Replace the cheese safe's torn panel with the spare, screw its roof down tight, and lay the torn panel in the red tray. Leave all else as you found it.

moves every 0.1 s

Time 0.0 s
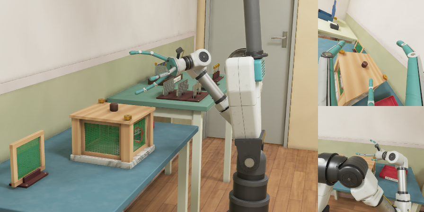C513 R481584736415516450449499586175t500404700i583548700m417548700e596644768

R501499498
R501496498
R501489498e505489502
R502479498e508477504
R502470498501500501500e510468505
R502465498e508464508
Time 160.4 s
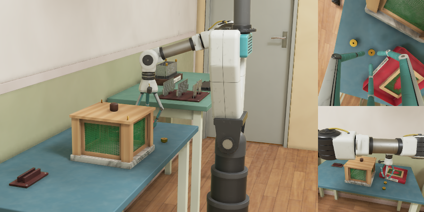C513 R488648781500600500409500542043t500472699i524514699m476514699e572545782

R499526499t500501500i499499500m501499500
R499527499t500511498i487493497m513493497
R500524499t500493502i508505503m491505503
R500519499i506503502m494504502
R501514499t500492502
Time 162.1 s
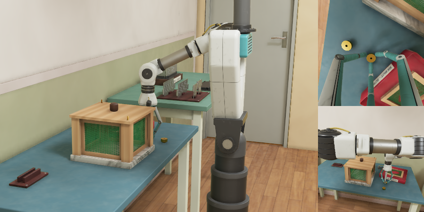C513 R487662781500600500409500542029t500480699i518510699m482510700e567548782

Rt500505500i496498500m505498500
Rt500504499i494497498m506496498
Rt500513495i482490493m517489493
Rt500522491i472484487m528483486
Rt500524491i469483486m531482485
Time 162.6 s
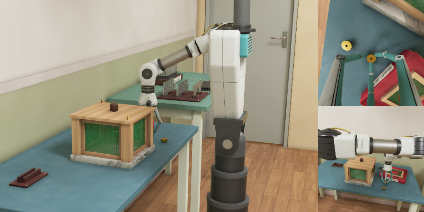C513 R487662781500600500409500542023t500483698i516509699m484509700e567548782

R500495498t500522492
R500488498m531481485
R500476498501499500500
R501464498501497500500
R500451496500494500500
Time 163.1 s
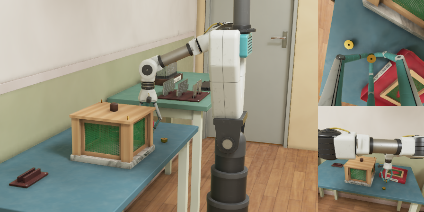C513 R487656781500600500409500541022t500484698i516509699m485509699e569547782

R500441493500491500500
R499433489500489500500
R499431484500488500500
R498431478500488500500
R496434472500488499500
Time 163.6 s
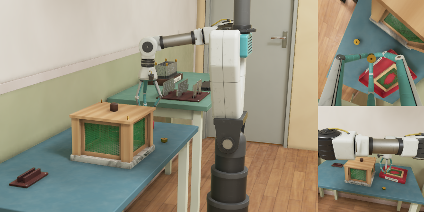C513 R486630777499600500404499527022t500484698i516509699m485509699e575544782

R495438464500489499500i470485486
R494444456500489499500
R493451448500488500500
R492459442500488500500
R491468437500488500500
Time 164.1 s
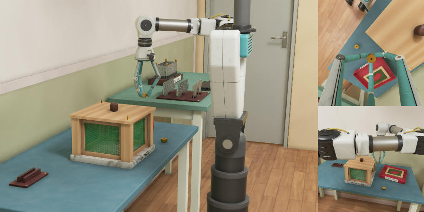C513 R483607759499600500400499510022t500484698i516509699m485509699e569539782

R490476434500488499500e467476497
R489483431500488499500e461473495
R489488430500489500500i470486487e459475493
R490493429500489500500e454481490
R490495429499489500500e453482488
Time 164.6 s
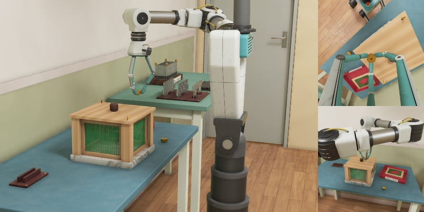C513 R478600730500600501400500493022t500484698i515509699m484509699e551529780

R490495429499488500500
R490495430499488500500
R491497434499489500500
R492498441500490500500
R493501450500492500500e462493481
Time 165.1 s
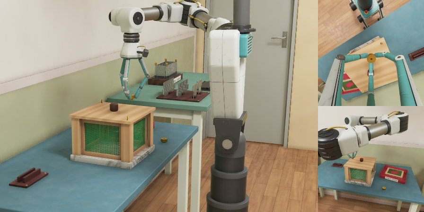C513 R474599702500600501403500477022t500484698i515509699m484509699e528522771

R495504458499493500500e469495482
R496507469499495500500
R498509481
R500508491500498501500
R501505496
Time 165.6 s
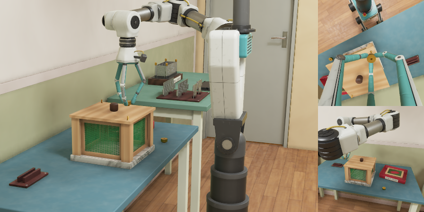C513 R472602690500600500405500470022t500484698i515509699m484509699e517521765

hold
hold
R500499499
Rt500520493i470486487m532482484
R501499499500499500500
R501503499500494500500
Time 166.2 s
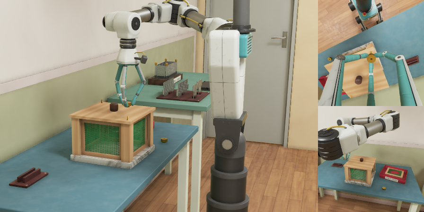C513 R472603690500600500405500469022t500484698i515509699m484509699e517522765

R501508499500488500500
R501513500500483500500
R502515500500481500500
R502514499500485500500
R502512499
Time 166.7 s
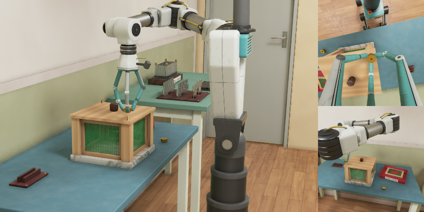C513 R472609691500600500414500449022t500484698i515509699m484509699e517525766

R501508499
R501506499
R501505499
R501504498
R500503498e502501502
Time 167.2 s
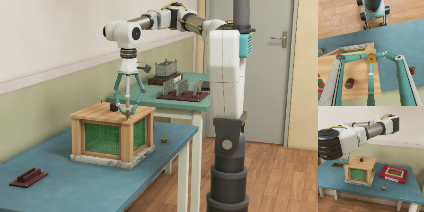C513 R472612691500600500415500448022t500484698i515509699m484509699e516527766

R500503498e502501502
Re502499501
hold
hold
R501499499
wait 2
R500501498t499518494i471487488m531483485
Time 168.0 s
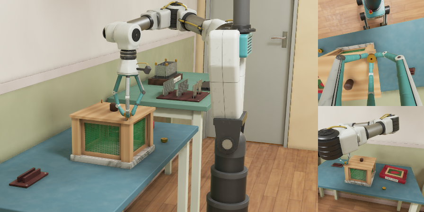C513 R472613691500600500415500448022t500484698i515509699m484509699e516526766

R499502498t499517494i473488489m530484485
R499503498t499516495i473489490m529484486
R500503499500501500500i474489490m528485486
R500502499500508500500i474490490m528485487
R500501499500517500500
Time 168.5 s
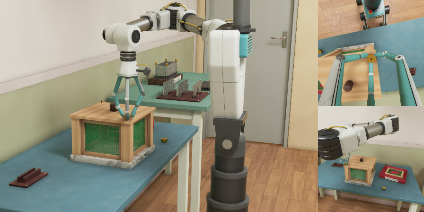C513 R472615691500600500414500449023t500483699i516509699m485509699e515527766

R499499499500535500500t499516495i475490491m527485488
R500499499500551500500t499516495i475491491e503497501
R500499499500562500500
R500499499500566501500m526486488
R499499499500567501500e502495499
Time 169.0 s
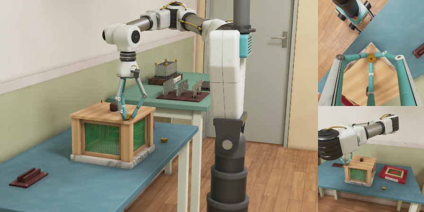C513 R472615690500600500401500515023t500483699i516509699m485509699e516526766

R499499499500568500500
R500499499500568500500
R500499499500569500500e502494499
R500499500501569500500
R500499500501568500500
